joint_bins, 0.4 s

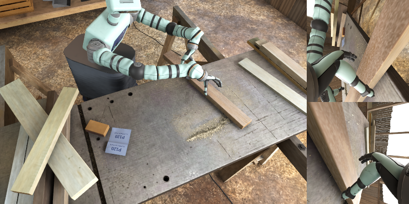R joints 116 43 -84 51 96 -45 -21, 853 -134 58, 53 -32 -79, 51 86 0, 81, tips 12 -16 100, 18 94 101, 3 94 102. L joints 92 29 -29 72 116 -101 -49, 669 -12 55, 41 -24 -88, 51 86 0, 81, tips 12 16 101, 18 -94 101, 3 -94 103. Torso joints 52. Camera 828 -969 1002, -22 54 -81, 92 39 0

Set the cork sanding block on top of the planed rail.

131 184 139 188 148 107 170 255 128 128 128 128 128 128 128 128 128 136 149 132 139 155 111 144 255 128 128 128 128 128 128 128 128 128 128
